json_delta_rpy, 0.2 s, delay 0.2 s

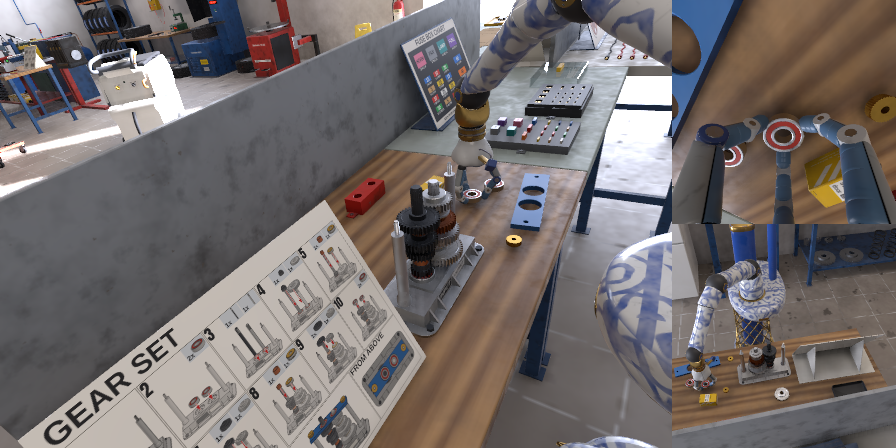R 531 -325 21, -1 0 -100, 96 26 -1, 41, tips 0 -28 147, 24 14 146, -25 14 147. Base. Camera 231 540 555, 55 -63 -54, -81 -56 -17

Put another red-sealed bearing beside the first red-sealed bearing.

{"arm": {"position": {"x": -0.1, "y": -0.4, "z": 0.0}, "grip": 0.19, "thumb": {"thumb_x": 0.0, "thumb_y": -13.3, "thumb_z": 5.0}, "index": {"index_x": 13.4, "index_y": 8.8, "index_z": 6.3}, "middle": {"middle_x": -14.7, "middle_y": 11.9, "middle_z": 7.0}}}
